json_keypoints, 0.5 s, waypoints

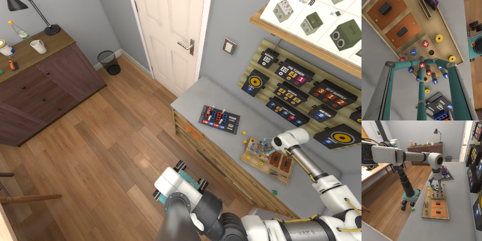R 574 -276 71, 1 0 -100, -57 82 0, 12, tips 0 -12 199, 11 7 200, -11 6 199. Base. Camera 50 29 1045, 31 26 -92, 63 -77 -1
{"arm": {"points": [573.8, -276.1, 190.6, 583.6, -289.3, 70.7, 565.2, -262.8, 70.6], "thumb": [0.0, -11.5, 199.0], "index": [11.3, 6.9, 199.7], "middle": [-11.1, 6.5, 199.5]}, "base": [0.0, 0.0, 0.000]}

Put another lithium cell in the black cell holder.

{"arm": {"points": [572.0, -248.4, 274.9, 578.5, -256.7, 155.0, 567.1, -240.2, 154.9], "thumb": [0.0, -2.2, 195.7], "index": [-1.9, -1.8, 194.1], "middle": [0.5, -0.4, 195.1]}, "base": [0.0, 0.6, 0.000]}
